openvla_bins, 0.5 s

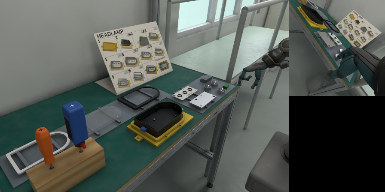R 460 -50 946, -14 91 38, -93 -26 28, 25, tips 13 13 104, 13 66 106, 5 36 62. Base. Camera 507, 1 -86 -51

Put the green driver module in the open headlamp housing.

119 117 144 149 68 94 109 127 114 130 127 140 129 128 128 129 128 128 128
